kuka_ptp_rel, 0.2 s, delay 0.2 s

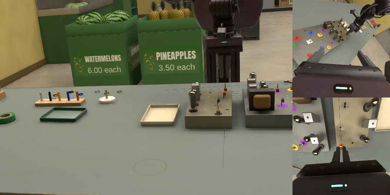R joints 111 18 -118 82 -72 22 -19, 549 -98 101, 1 0 -100, -14 -99 0, 8. L joints 86 73 -69 102 -63 39 -91, 516 208 266, 19 -79 -58, -77 -49 41, 110. Torso joints 657. Camera 1713 -299 422, -95 -5 -31, -2 100 -9

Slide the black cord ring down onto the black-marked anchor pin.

R: PTP_REL {A1 -0.06, A2 0.54, A3 -0.89, A4 0.32, A5 2.97, A6 -6.89, A7 1.27}
R: GRIP(7.9)
